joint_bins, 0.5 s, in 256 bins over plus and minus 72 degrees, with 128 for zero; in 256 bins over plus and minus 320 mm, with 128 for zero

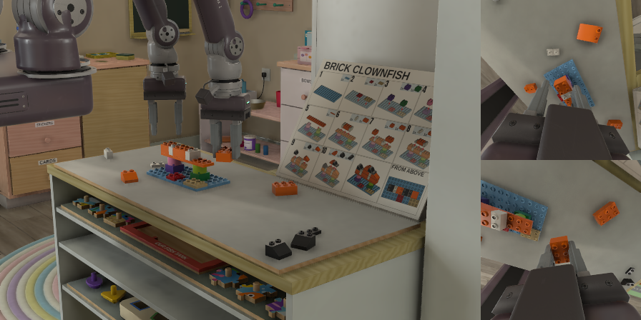R joints -6 35 37 86 -1 22 -28, 445 -150 101, 0 -1 -100, 57 -82 1, 31. L joints -16 40 24 93 1 22 69, 442 78 113, 0 0 -100, 80 -60 0, 46. Torso joints 794. Base. Camera -455 -1345 472, 60 76 -25, 79 -62 -1

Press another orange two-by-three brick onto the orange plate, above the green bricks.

115 130 126 125 129 130 81 0 131 127 129 128 127 128 54 125 128 128 128 128
